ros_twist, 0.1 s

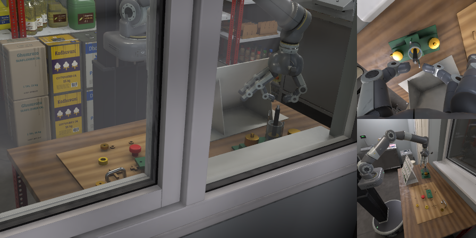R 735 174 1019, -2 -3 -100, -56 -83 3, 26, tips 0 -26 158, 30 122 159, 0 24 160, -30 122 159. Base. Camera 1800 -945 1641, -75 51 -43, 54 84 6

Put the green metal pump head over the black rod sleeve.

twist: {linear: {x: 0.000, y: 0.000, z: 0.000}, angular: {x: 0.00, y: 0.00, z: 0.00}}
gripper: {position: 0.027}
thumb: {thumb_x: 0.000, thumb_y: 0.000, thumb_z: 0.000}
index: {index_x: 0.000, index_y: 0.000, index_z: 0.000}
middle: {middle_x: 0.000, middle_y: 0.000, middle_z: 0.000}
ring: {ring_x: 0.000, ring_y: 0.000, ring_z: 0.000}
cmd_vel: {linear: {x: 0.000, y: 0.000}, angular: {z: 0.00}}
